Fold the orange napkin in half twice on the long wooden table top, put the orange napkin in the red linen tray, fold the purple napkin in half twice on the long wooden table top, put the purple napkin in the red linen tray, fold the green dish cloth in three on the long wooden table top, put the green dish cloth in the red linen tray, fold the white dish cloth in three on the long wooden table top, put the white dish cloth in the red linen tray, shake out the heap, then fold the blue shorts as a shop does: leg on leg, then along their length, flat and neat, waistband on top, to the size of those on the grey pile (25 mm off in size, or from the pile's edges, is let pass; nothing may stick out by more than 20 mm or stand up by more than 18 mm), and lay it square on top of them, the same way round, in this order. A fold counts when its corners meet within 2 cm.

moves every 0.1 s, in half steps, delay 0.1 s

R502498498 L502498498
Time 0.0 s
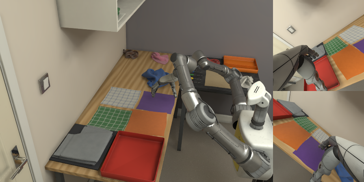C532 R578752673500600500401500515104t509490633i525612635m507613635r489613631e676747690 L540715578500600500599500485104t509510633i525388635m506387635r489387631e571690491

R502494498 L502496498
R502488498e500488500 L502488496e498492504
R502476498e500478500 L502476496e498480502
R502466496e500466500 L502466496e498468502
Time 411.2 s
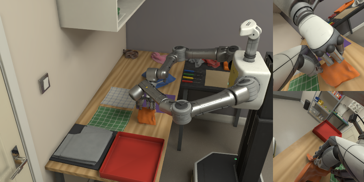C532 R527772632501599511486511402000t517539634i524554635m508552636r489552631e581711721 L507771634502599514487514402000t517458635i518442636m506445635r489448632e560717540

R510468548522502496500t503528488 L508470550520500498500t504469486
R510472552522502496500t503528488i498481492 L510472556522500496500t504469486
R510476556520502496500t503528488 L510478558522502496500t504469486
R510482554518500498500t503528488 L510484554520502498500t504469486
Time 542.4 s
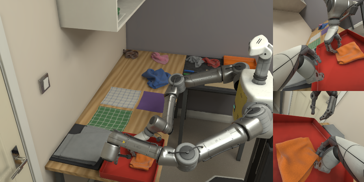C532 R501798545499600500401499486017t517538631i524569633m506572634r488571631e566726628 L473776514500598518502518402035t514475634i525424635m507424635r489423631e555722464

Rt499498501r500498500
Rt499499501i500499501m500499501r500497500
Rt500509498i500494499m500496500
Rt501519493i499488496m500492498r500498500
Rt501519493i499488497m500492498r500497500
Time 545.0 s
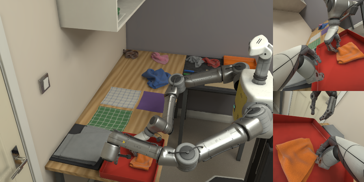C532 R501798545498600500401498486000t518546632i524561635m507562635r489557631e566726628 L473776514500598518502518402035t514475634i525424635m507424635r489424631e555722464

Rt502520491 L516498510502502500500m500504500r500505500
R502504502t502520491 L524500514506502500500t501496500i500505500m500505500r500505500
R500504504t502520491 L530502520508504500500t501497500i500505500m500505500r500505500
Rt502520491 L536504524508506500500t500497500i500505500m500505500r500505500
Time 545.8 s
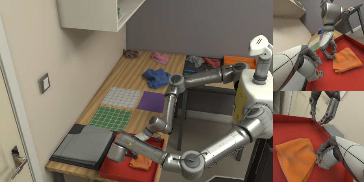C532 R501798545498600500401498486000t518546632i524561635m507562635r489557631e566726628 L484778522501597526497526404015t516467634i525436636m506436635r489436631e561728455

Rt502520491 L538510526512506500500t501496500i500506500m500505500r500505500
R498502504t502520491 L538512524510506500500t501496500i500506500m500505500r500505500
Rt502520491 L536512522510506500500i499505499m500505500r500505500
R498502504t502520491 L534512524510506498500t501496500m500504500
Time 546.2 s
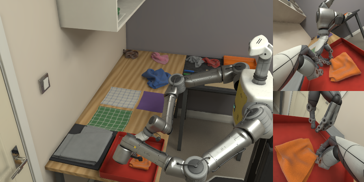C532 R500798545498600500401498486000t518546632i524561635m507562635r489557631e566726627 L491780527503594533493533406004t516462634i525443636m506442635r489442632e564733452

R498500504t502520491 L536514524510504498500i500501500
Rt502520491 L536516524508504500500t501496501
R498500502t502520491 L536518522508504500500t501496500
Rt502520491 L534518522508504498500t501496500
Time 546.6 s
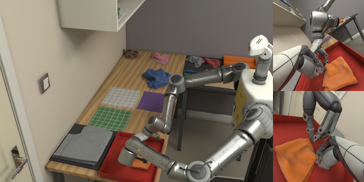C532 R500798545498600500401498486000t518546632i524561635m507562635r489557631e566726627 L498784531504592539490539409000t517458635i525445636m506445635r489445632e568738450

R498500502t502520491 L534520522506504498500t500496499i499503499m500501500
Rt502520491 L532524522506504498500t501488496i498508497m500503499
Rt502520491 L528524522504506500500t502479491i497513495m500506497
R500500500t502520491 L522520518502506500500t501486495i498508497m500504498
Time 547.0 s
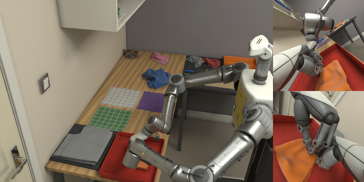C532 R499798546498600499401498486000t518546632i524561635m507562635r489557631e566726628 L505788535506590544488544411000t518455634i525446635m506447635r489447631e571743449

Rt502520491m499492497 L520514516502504500500t500496499i499503499m500499500
Rt502520491 Lt500498500i499502499
Rt502520491 Lt500498499i500501499
Rt502520491 L510508510
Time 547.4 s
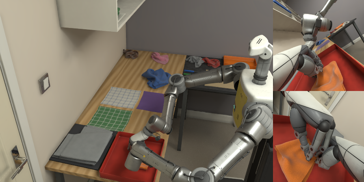C532 R499798546495600497401495485000t518546632i524561635m506561635r489557631e566727629 L506789536507588547488547413000t517456635i525445636m506449634r489445631e572744449

Rt502520491
Rt502520491
Rt502520491 L510508504494502502500e494492502
Rt502520491 L510508498492500502500i499502499
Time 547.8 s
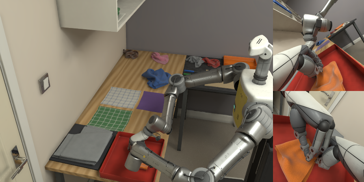C532 R499798546495600497401495485000t518546632i524561635m506561635r489557631e566727629 L507790536507588547489547413000t517456634i525445635m506449634r489445631e572744449

Rt502520491 L508510496492496502500t500496499i499503499
Rt502521491 L508510494492492502500t500496499
Rt502521491 L508514496492492502500t500496499
Rt502521491 L508514500492492502500
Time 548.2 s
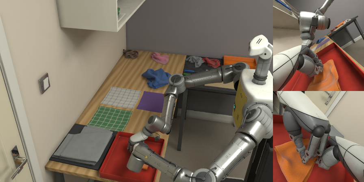C532 R499798546497600499401497485000t518546632i524561635m506561635r489557631e566726628 L508792535505590544493544410000t518456634i525445635m506447635r489445631e574743446

Rt502521491i499484494m500492496r500499500 L506514502494494502500
Rt502521491 L504512500496496502500t500497499
Rt502521491 Lt501493497i498507498m500503499r500504500
Rt502521490m499491496r500499500 Lt502482493i497513496m500506498
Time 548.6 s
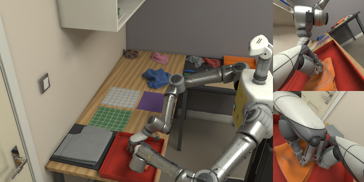C532 R499797546498600499401498486000t518546632i526561635m507561635r489556631e566726627 L508795534502591541495541409000t518455634i525445636m506447635r489446632e575744445

Rt502522490 L502498502t503473488i496518493m499508496
Rt502522490 Lt503474488
Rt502522490 Lt503475488i496518492
Rt502522490 Lt503475488
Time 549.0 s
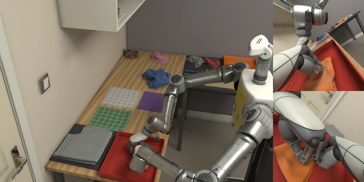C532 R499797546498600500401498486000t518546632i526561635m506561635r489555631e566725627 L508795534502591541495541409000t518454633i522444636m505450634r489449631e575744445

Rt502522490 Lt503475488
Rt502522490 Lt502476488i495517492
Rt502522490 Lt502476489
Rt502522490 Lt502476489
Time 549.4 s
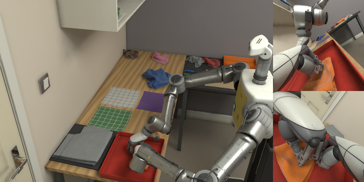C532 R499797546498600500401498486000t518546632i526561635m506561635r489555631e566725627 L508795534502591541495541409000t518452633i526445636m505450633r489449631e575744445

Rt502522490 L502500502t502477489
Rt502522490 L502502502t502477489
Rt502522490 L504504500t502477489
Rt502522490 L506504500t502477489
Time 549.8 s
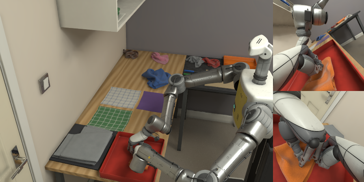C532 R499797546498600500401498486000t518546632i526561635m506561635r489555631e566725627 L509796535502591541495541409000t518451633i526445636m505451633r489449631e575744445

Rt502522490 L508502500t502477489
Rt502522490 L510500502t502477489i495519492
Rt502522490 L512498502t502477489
Rt502522490 L516498500t502477489
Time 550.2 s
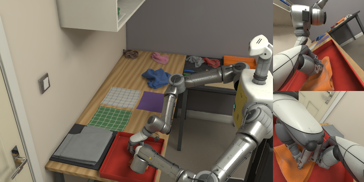C532 R499797546498600500401498486000t518546632i526561635m506561635r489555631e566725627 L510796535502591541495541409000t518451633i524444636m505451633r489449631e576744444

Rt502522490 L518500500t502477489
Rt502522490 L520500502t502476488
Rt502522490 L516498502t502476488
Rt502522490 L514496502t502476488
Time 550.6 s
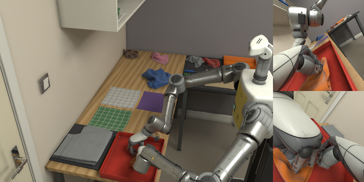C532 R499797546498600500401498486000t518546632i526561635m506561635r489555631e566725627 L514797534502591541495541409000t518452633i524444636m505451633r489449631e578745442

Rt502522490 Lt502476488
Rt502522490 Lt502476488
Rt502522490 Lt502476488
R502500502t502522490 Lt502476488
Rt502522490 Lt502476488
Rt502522490 Lt502476488
Rt502522490 Lt502476488
Rt502522490 L504498500t502476488
Rt502522490 L506500500t502476488
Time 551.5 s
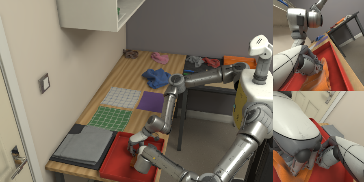C532 R499797546498600500401498486000t518546632i526561635m506561635r489555631e566725627 L514796534502591541495541409000t518452633i524444636m505451633r489449631e578744441

Rt502522490 L508500500t502476488
Rt502522490 L510498502502500500500t502476488
Rt502522490 L512498500t502476488
Rt502522490 L514500500504500500500t502476488
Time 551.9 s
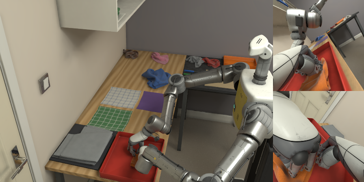C532 R499797545498600500401498486000t518546632i526561635m506561635r489555631e566725627 L516796534502591542495542409000t518452633i524444636m505451633r489449631e580745440

Rt502522490 L514498500504500500500t502476488
Rt502522490 L514498500504500500500t502476488
Rt502522490 L514500500t502476488e504500494
Rt502522490 L512500500502500500500t502476488
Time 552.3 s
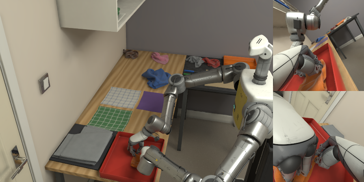C532 R499797545498600500401498486000t518546632i526561635m506561635r489555631e566726627 L518797534502590544496544410000t518452633i524444636m505451633r489449631e582746438

Rt502522490 L510498502502500500500t502476488
Rt502522490 L506498502t502476488
Rt502522490 Lt502476488
Rt502522490 Lt502476488
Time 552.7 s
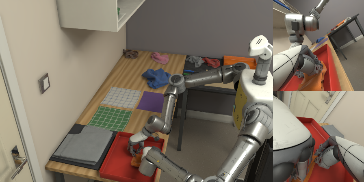C532 R499797545498600500401498486000t518546632i526561635m506561635r489555631e565726627 L520797534502589545496545411000t518452633i524444636m505451633r489449631e582746438

Rt502522490 Lt502476488
Rt502522490 Lt502476488
Rt502522490 Lt502476488
Rt502520491i496485494m500492496r500501500 Lt502476488
Rt500509496i497493497m500497498r500505500 L504498502t502476488
Rt498494501i499502500m501504500r500510500 L506500502t502476488
R502498504t498488502i500506500m501507500r500510500 L508500502t502476488
Rt498487502i500507500m500508501r500508500 L508500502t502476488
Rt498489501i500507500m500504500 L508502502t502476488
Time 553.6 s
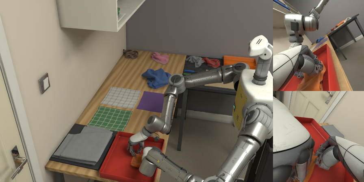C532 R499797546498600500401498486010t517538634i525564635m507565635r489565631e565726627 L521797534502589545496545411000t518452633i524444636m505451633r489449631e583746437

R502496502t499493501i500503500m500501500 Lt502476488
Rt499495501i500500501 L506500502t502476488
Rt500499500i500501500 Lt502476488
Rt501510498i500497499m500498499r500496500 Lt502476488
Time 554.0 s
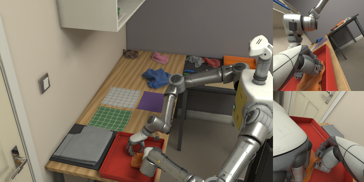C532 R498797546498600500401498486022t515530635i525568636m507568635r489568631e565725627 L521797534502589545496545411000t518452633i524444636m505451633r489449631e583746437

Rt502517496i499494498m500496499 Lt502476488
Rt502520494i499491497m500495498r500496500 Lt502476488
Rt501513496i499494498 Lt502476488
Rt499503499i500498500m500499500r500498500 Lt502476488
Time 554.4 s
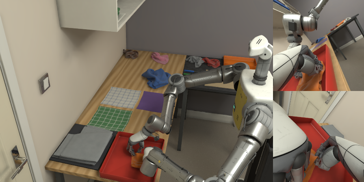C532 R499797546498600500401498486001t518546631i524562633m507564634r489564631e565725627 L521797534502589545496545411000t518452633i524444636m505451633r489449631e583746437

R502494502t499500500i500500501m500500501r500501500 Lt502476488
R502490504t498492502i501505501m500505501r500506501 Lt502476488
R502484506t497484503i501511501m500509501r500511500 Lt502476488
R500478506500498500500t497483503i501511501m500510501r500511500 Lt502476488
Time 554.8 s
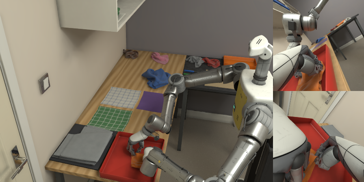C532 R498796546498600500401498486008t517542632i524565634m507567635r489567632e565724628 L521797534502589545496545411000t518452633i524444636m505451633r489449631e583746437

R500476508500494500500 Lt502476488
R498474512500490502500 Lt502476488
R496474516498488504500 Lt502476488
R496474516498488504500e500480522 Lt502476488
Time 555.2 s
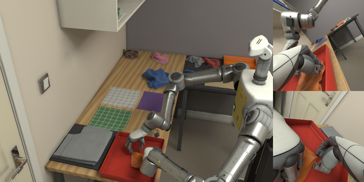C532 R498791548497600500402497481031t515527635i525574635m507575636r489576631e565721632 L521797534502589545496545411000t518452633i524444636m505451633r489449631e583746437

R494476520498488502500 Lt502476488
R494478520498486502500 Lt502476488
R494480524500486502500 Lt502476488
R492480526500486504500 Lt502476488
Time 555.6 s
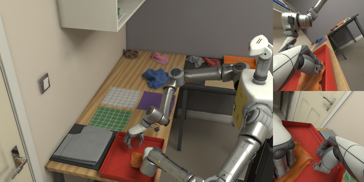C532 R496787552495600498404495471032t515527635i525574635m507575636r489576631e565717638 L521797534502589545496545411000t518452633i524444636m505451633r489449631e583746437

R492480528498486504500 Lt502476488
R492482528498486502500 Lt502476488
R490486530498488502500 Lt502476488
R490488530498490502500 Lt502476488
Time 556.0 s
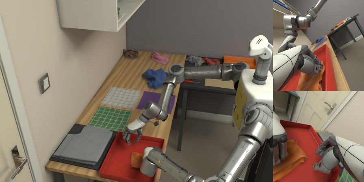C532 R494783557493600497408493462032t515527635i525574635m507575636r489576631e567714644 L521797534502589545496545411000t518452633i524444636m505451633r489449631e583746437

R492490526500492502500 Lt502476488
R494492520500492502500 Lt502476488
R496494512 Lt502476488
R500496506 Lt502476488
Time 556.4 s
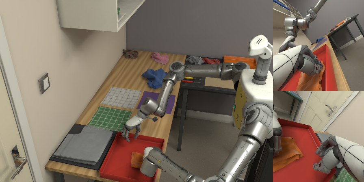C532 R492782562492600497411491456032t515527635i525574635m507575636r489576631e567713647 L521797534502589545496545411000t518452633i524444636m505451633r489449631e583746437

Lt502476488
Lt502476488
Lt502476488
L502492502t502481491i498516493m500501499r500497500
L502480500t499498497i500501498m501490501r500488501
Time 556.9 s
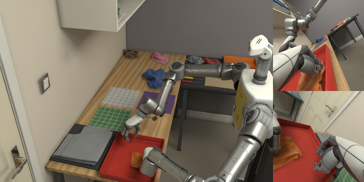C532 R492782562492600496411491456032t515527635i525574635m507575636r489576631e567713647 L521797534502589545496545411000t518452633i525444636m505451633r489449631e583746437

L498466500t497516500i501486500m501480502r500482501
L494458500496498500500t496521501i500482500m501475503r500480501
L482454496488496500500i500483500m500483502r500488499
L468450490484494500500r500493499
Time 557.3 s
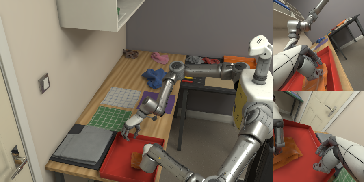C532 R492782562492600496411491456032t515527635i525574635m507575636r489576631e567713647 L519789533502591542497542409027t515470634i525428636m506427636r489427632e581740435

L454452486480494500500
L444458484480494500500e458452518
L442468488482494500500
L442478490484492502500
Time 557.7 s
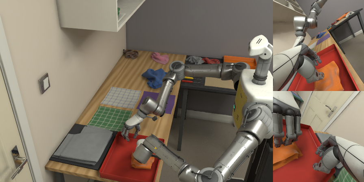C532 R492782562492600497411491456032t515527635i525574635m507575636r489576631e567713647 L508781530500596529501529404032t515473634i525425636m506425636r489425631e574731438

L444484492488490500500
L442488492490490500500
L442490494492490500500
L440492496492490502500
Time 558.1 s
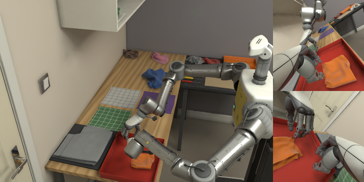C532 R492782562492600497411491456032t515527635i525574635m507575636r489576631e567713647 L495779528500598522508522403032t515473634i525425636m506425636r489425631e567728445

L438492498492490502500
L436492500492490500500e462486552
L438494500492490500500e462484554
L444494500494490502500
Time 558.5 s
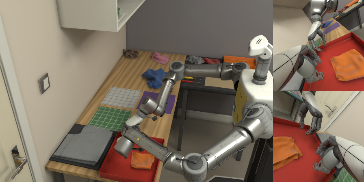C532 R492782562492600497411491456032t515527635i525574635m507575636r489576631e567713647 L481778527499599517515517403032t515473634i525425636m506425636r489425631e560725454

L454496502494492502500
L464496502496494502500
L480498502
L494498502498498502500
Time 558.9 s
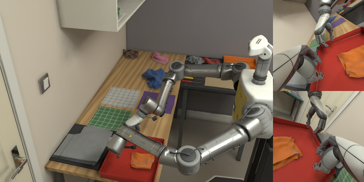C532 R492782562492600496411491456032t515527635i525574635m507575636r489576631e567713647 L472778527498599514519515403032t515473634i525425636m506425636r489425631e556724461

hold
hold
hold
hold
R504500498500504500500t500499500i500501500m500501500
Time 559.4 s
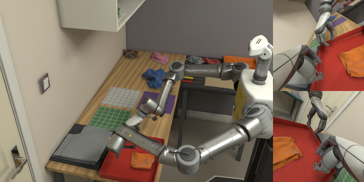C532 R492782562492600496411491456032t515527635i525574635m507575636r489576631e567713648 L472778527497599514519514403032t515473634i525425636m506425636r489425631e556724461

R508498494500510500500t499495500i500505500m500504500r500504500
R514498490500516500500i500505500m500505500r500505500e496508484
R516498486500522500500e496508480
R518500484500526498500e494510474
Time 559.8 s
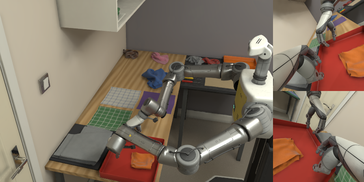C532 R493782560492600497406492466041t514523635i525579635m507580636r489580631e567714645 L472778527497599514519514403032t515473634i525425636m506425636r489425631e556724461

R520502484500528498500
R522502482500528498500
R522502482500530498500
R522502482500530498500
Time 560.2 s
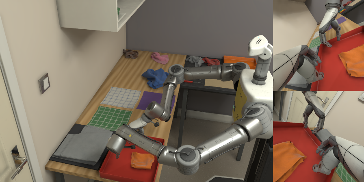C532 R497782556493600498401493487041t514522635i525579635m507580636r489581631e566717640 L472778527497599514519514403032t515473634i525425636m506425636r489425631e556724461

R522502484502528498500
R524504484502528498500
R524504484502530498500e496512458
R524506484500530498500e496508458
